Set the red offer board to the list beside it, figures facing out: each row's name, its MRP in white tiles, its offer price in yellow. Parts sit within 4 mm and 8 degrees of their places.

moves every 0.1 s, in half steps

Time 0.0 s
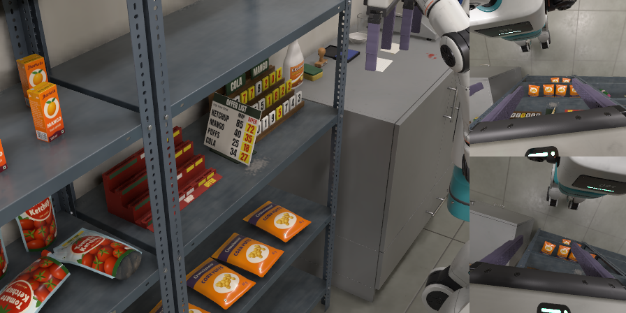C532 R620675685500600500455500411128e684636711 L583659619500600500455500411128e612628560

hold
B503500495
B509500483
B518499467
L497502505 B527499452
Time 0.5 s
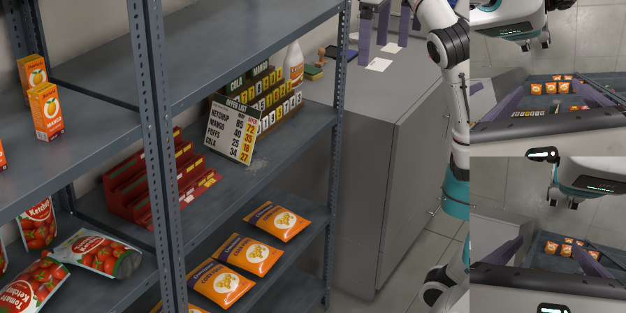C532 R621675691500600500449500414128e686636712 L579659628500600500449500414128e607628565

R499502504 B533499441
B536498435
B536497434
R502500501 B534498438
B529499446
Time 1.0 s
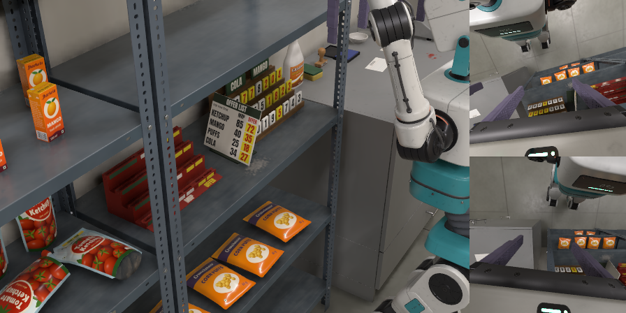C532 R625675714500600500430500429128e694636717 L570659662500600500430500429128e582628594

B523499458
B514499473
R500498498 B505500488
R499498496 L501498496 B494500489
B483500477
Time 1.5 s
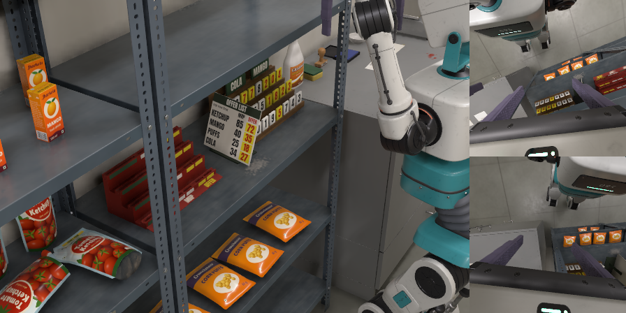C532 R630675718500600500424500436128e699636717 L570659672500600500424500436128e575628606

B472501460
R508498500 L508498500 B464502446
B458502437
R501500498 B456502435
B458503438
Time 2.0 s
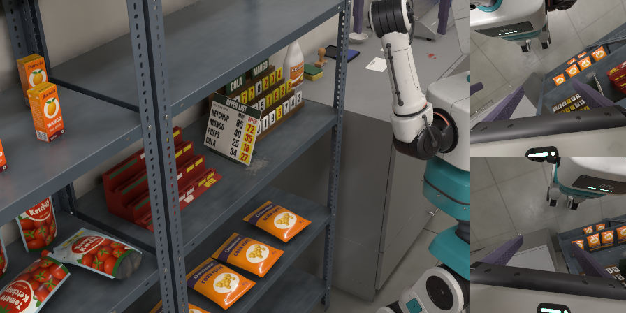C532 R664675703500600500411500454128e728636690 L595659671500600500411500454128e584628606

B464503445
B472502456
B482500472
L497502503 B493500489
R495500503
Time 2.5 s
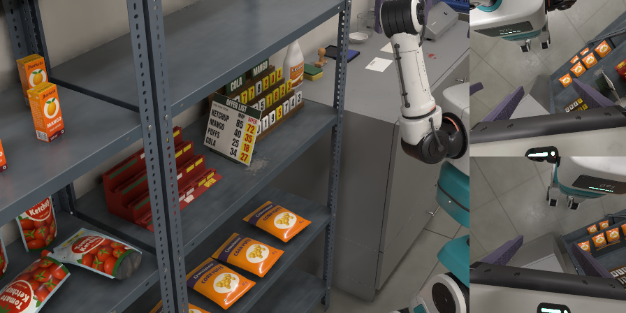C532 R679675692500600500407500465128e744636667 L607659668500600500407500464128e589628605

R495500503
hold
hold
hold
hold
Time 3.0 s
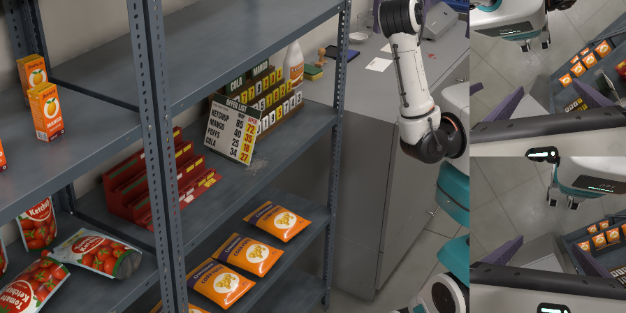C532 R678675692500600500407500464128e743636668 L606659668500600500407500464128e589628605

hold
hold
L506506492504496493488e478504485
L513514484509492485500e453508469
L513520478514488480500e434516453
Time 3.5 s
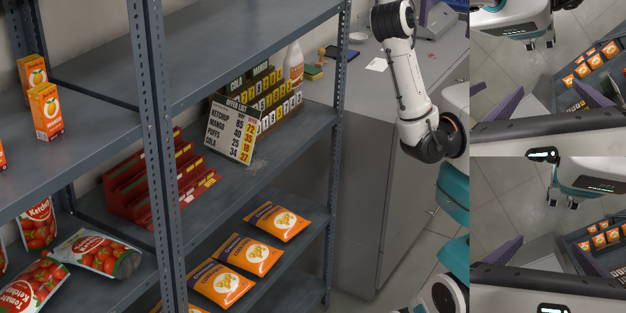C532 R678675692500600500407500464128e744636668 L608661666507600505408508461128e584629601

L516526475516486475500e424526445
L518528473515484471500e414538445
L514528472515484469500e409550451
L508528473515486469500e409564457
L504526476514486467500e412576462
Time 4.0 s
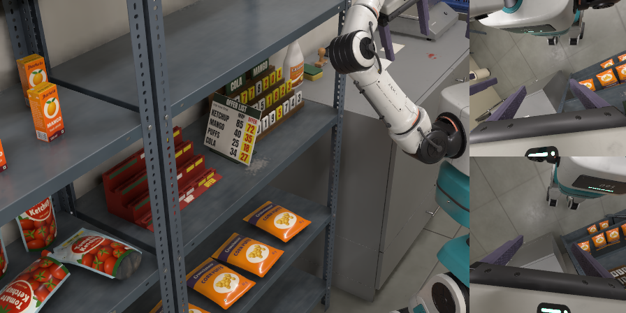C532 R678675692500600500407500464128e744636668 L612669659531592523422539451116e560641587

L498526478514486467500e415584466
L495528479513488468500e422592468
L489528480513488468500e432600470
L483526482511488468500e441608470
L479526481510488467500e452614467
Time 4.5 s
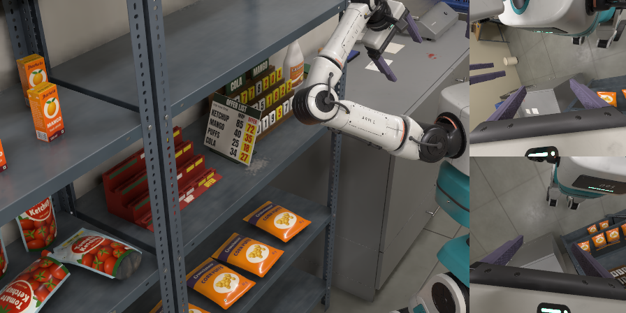C532 R678675692500600500407500464128e744636668 L609677653554575539445566449116e540668578

L473526482508488467500e465614459
L467526484508490467500e479614456
L464528487508490465500
L456528488506490466500
L451526488504490466500
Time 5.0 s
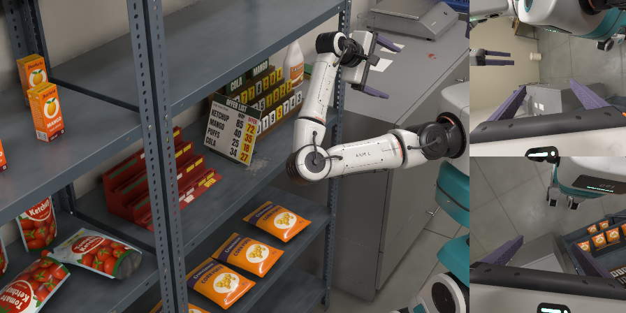C532 R678675692500600500407500464128e744636668 L598684649570550550476584451116e535699564

L446528489502490467500
L440528490501490465500e530582457
L434528492499490465500e532574463
L430528491497490466500
L424528492496490466500
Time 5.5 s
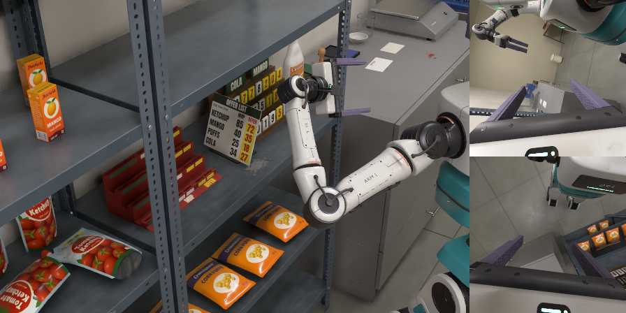C532 R678675692500600500407500464128e744636668 L580692647578524558511586450116e544721552

L420528495496490466500
L415530497494488467500e519528487
L410530496492488467500
L408530496492486469500
L405532499490484469500
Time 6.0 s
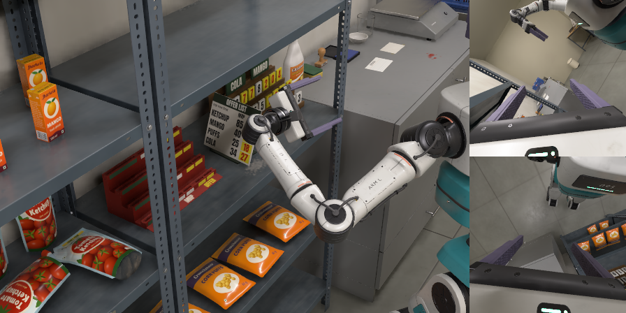C532 R678675692500600500407500464128e744636668 L556700646575503566543574448116e549727547

L403530500488484470500
L402530498486484470500e495496505
L402530498487482472500e495496505
L402530498485478473500e495494503
L406530497485476475500
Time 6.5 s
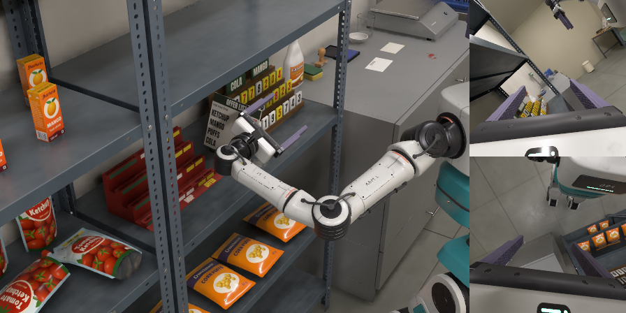C532 R678675692500600500407500464128e744636668 L528709645561493579570551450116e548726548

L410528496486474477500
L414530495484474479500
L418528494484472479500
L422526493487470481500
L427526490487468483500e511506487
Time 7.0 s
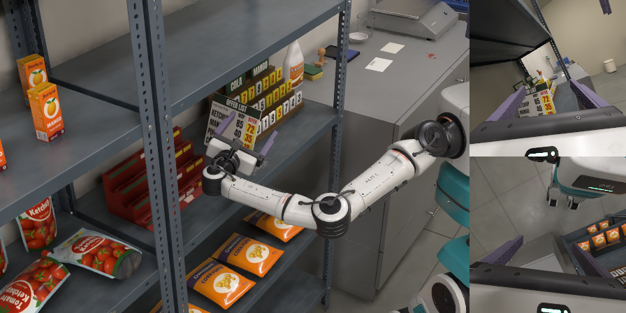C532 R678675692500600500407500464128e743636668 L505717643537494593589529466116e547723548

L433526486488468485500e516512483
L436524485488468486500
L443522486491466488500
L449522484491466488500
L452522481491466488500
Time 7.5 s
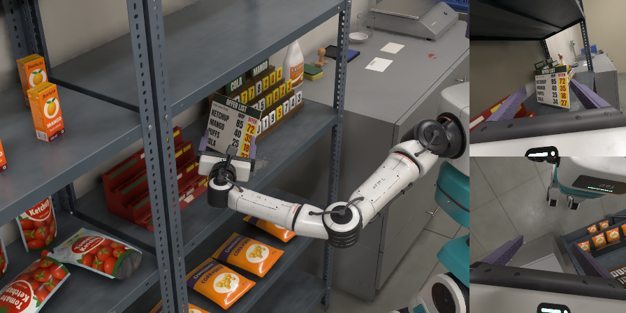C532 R678675692500600500407500464128e743636668 L489723639506501600599515494116e553725542

L456520480493464489500
L459518477496464491500
L463516476496464493500
L467516475496464493500
L471516474496464493500
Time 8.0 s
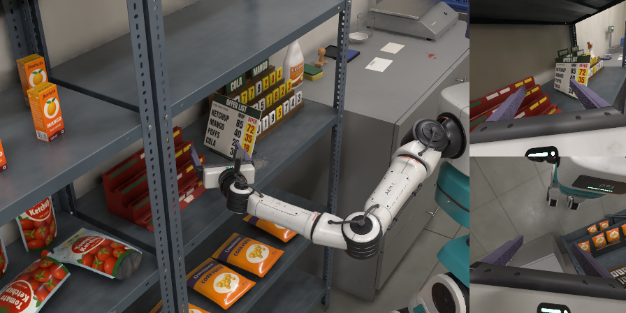C532 R678675692500600500407500464128e743636668 L478728632472507596596507528116e562726533

L475516473498464492500
L476514471499464494500
L478512470499462496500
L482512469501462496500
L486514469501464498500
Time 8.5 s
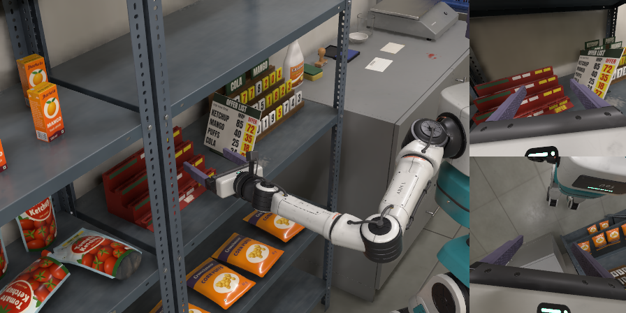C532 R678675692500600500407500464128e743636668 L473732624441509580580503559116e571722525

L487514466501464498500
L490510468503464497500
L492508469504466499500
L496506474502474500500e499474496
L498506482502482500500e497476497
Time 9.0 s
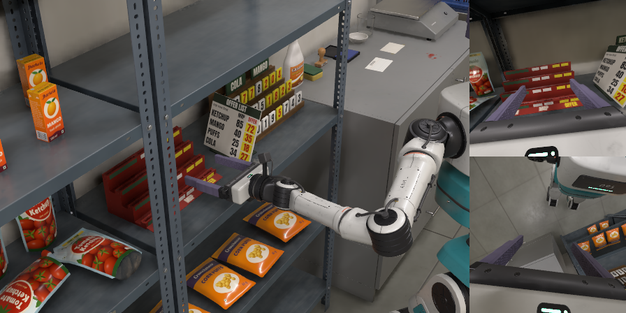C532 R678675692500600500407500464128e743636668 L471734616420509559560500580116e574715522

L498504492500490500500e498490499
Le498498500
hold
hold
L505486519
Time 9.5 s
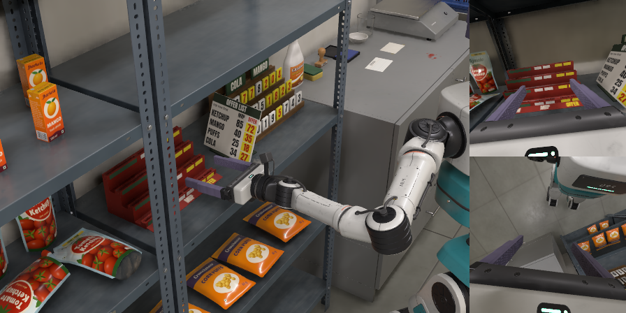C532 R678675692500600500407500464128e744636668 L471735616418509557557500582116e574714522

L508470541
L512456563
L515444577
L518440586
L518440588e443470545
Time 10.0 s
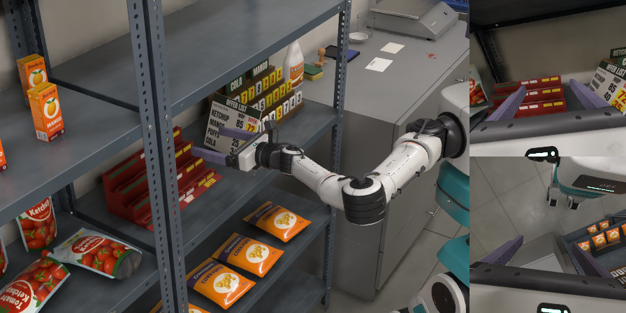C532 R678675692500600500407500464128e744636668 L475720636418509557557500582116e561700529

L521444590
L525448589
L533456591
L540466593
L548478593
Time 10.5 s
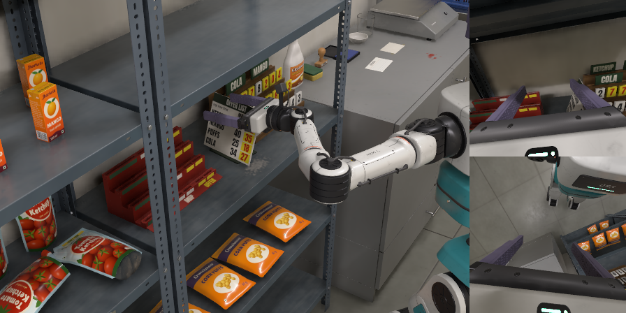C532 R678675692500600500407500464128e744636668 L484709661418509557557500582116e545698546

L554488592502502500500
L556494591
L558498591
L553502594
L543502596
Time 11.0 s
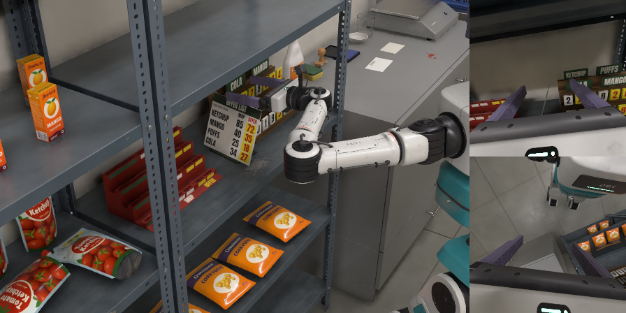C532 R678675692500600500407500464128e744636668 L499708687419509558558500582116e533702573

L526506601
L508510603e494510605
L487512604e501504595
L472510600500502502500
L462514594
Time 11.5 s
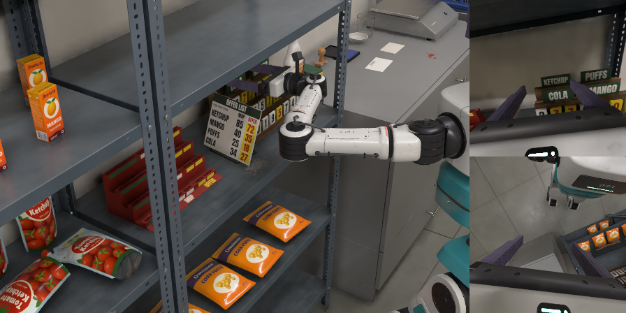C532 R678675692500600500407500464128e743636668 L497711715419509557558500582116e532706602

L456516585500502500500
L455510565
L455504544
L461500526
L473498515
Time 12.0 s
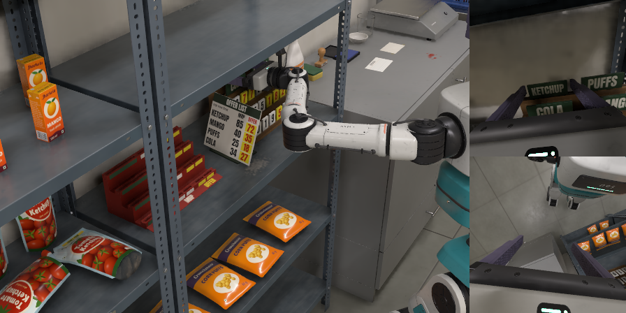C532 R678675692500600500407500464128e743636668 L486713730419509558558500582116e536707615

L485498506
hold
hold
hold
L498500500500500500474
hold
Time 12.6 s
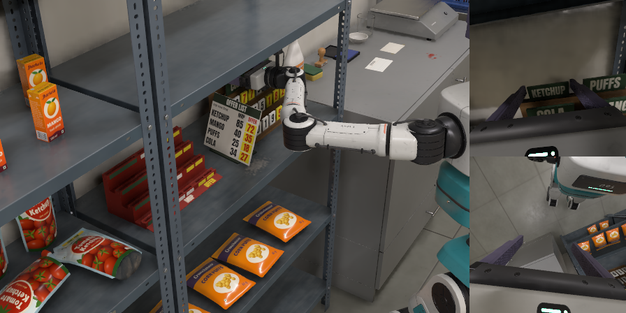C532 R678675692500600500407500464128e743636668 L485713730419509558558500581116e536707616

hold
hold
hold
hold
L500496500
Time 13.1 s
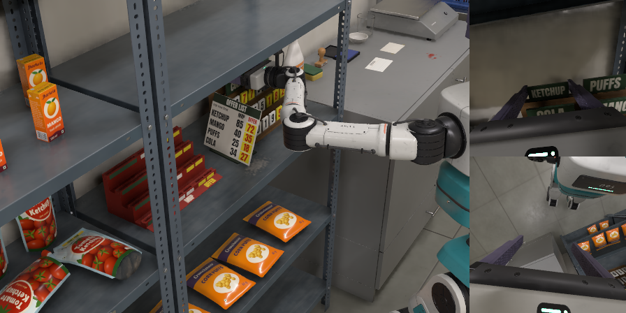C532 R678675692500600500407500464128e743636668 L485712730419509558558500581103e536707616

L500480500
L503462497
L514462490
L524470480
L534480454
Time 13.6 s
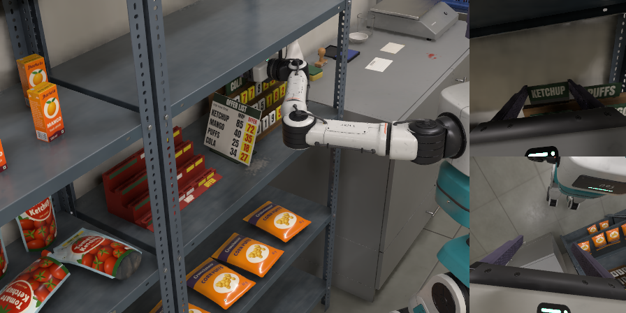C532 R678675692500600500407500464128e743636668 L488705728419509558558500581103e535705614

L544484431
L546488414e483490424
L544492404e486486419
L534492399
L521492396
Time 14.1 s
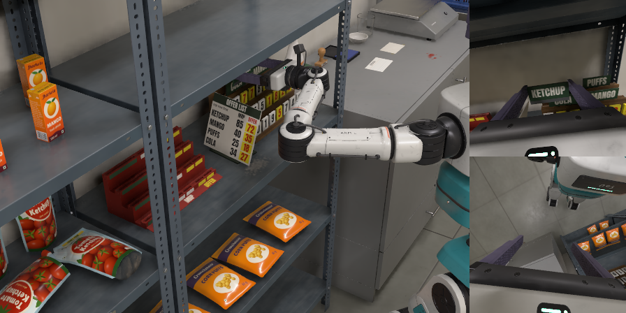C532 R678675692500600500407500464128e743636668 L500701704419508558559500581103e531703593

L500494393498500500500
L477496394
L458498399
L445500407
L438500410
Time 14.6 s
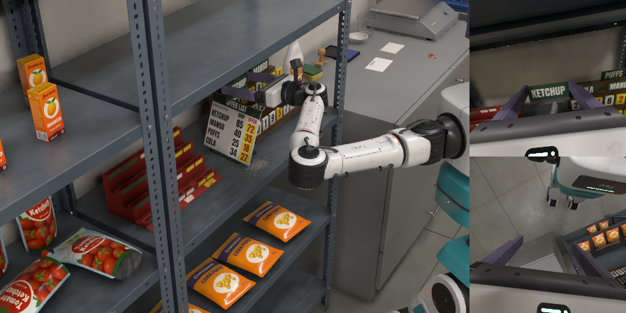C532 R678675692500600500407500464128e743636668 L492700676419509558559501581103e536701562

L434502411
L431504414498498500500
L427508417
L425510422e538500447
L423514425
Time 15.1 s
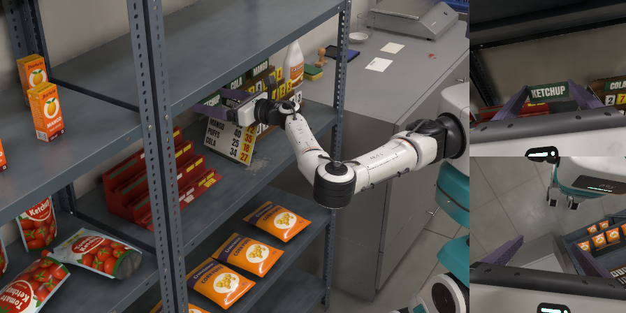C532 R678675692500600500407500464128e743636668 L473702653419509558558502581103e548699542

L420516427
L418518430499500502500
L417518432
L417520432e505502495
L417520432e497506503
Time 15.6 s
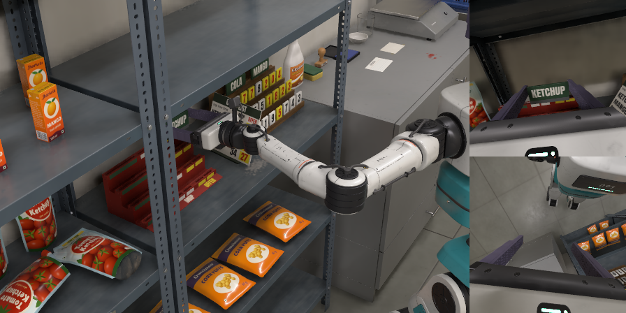C532 R678675692500600500407500464128e744636668 L450707634419509558559502581103e552698537

L417518432e492506508
L417518432
L420520436498498500500
L426518444
L436516458
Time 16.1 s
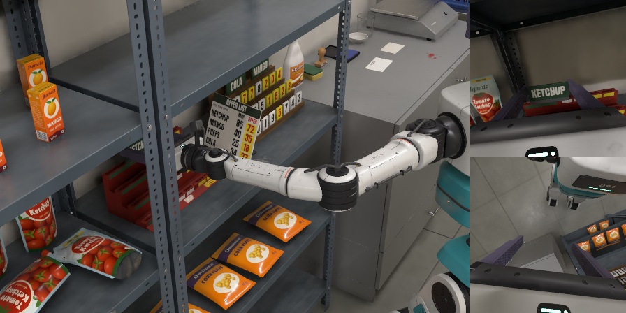C532 R678675692500600500407500464128e744636668 L427712616419509558559503581103e548699542

L446516483
L459516502
L477508506
hold
hold
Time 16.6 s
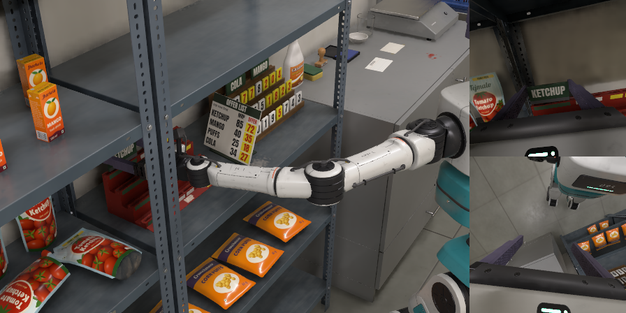C532 R678675692500600500407500464128e744636668 L418715614419509558558503581103e543701549

hold
L495506505
L490510509
L490508509
L491506504
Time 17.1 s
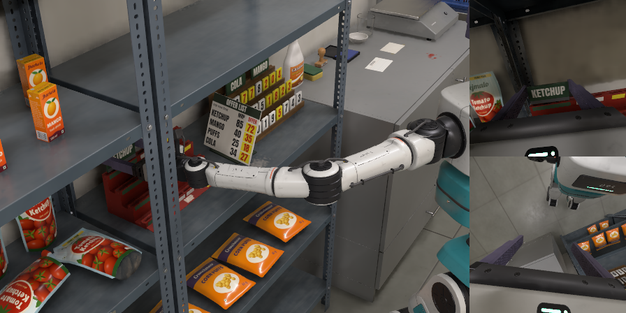C532 R678675692500600500407500464128e744636668 L416717616419509558558503581103e541702551

L495510503
L499514502
L502510501
L503512503
L501516504500500498500
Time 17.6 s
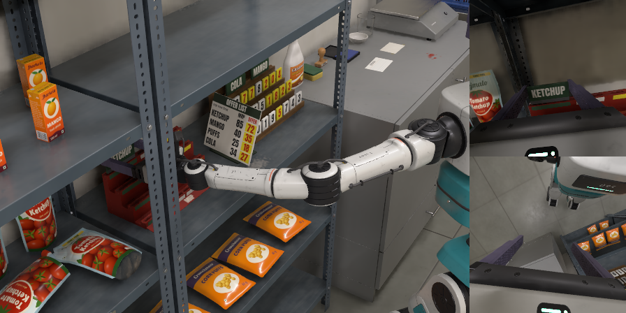C532 R679675692500600500407500464128e744636668 L416718616418508557558502582103e541704552

L500518502501502496500
L498522500499502496500
L498524499
hold
hold
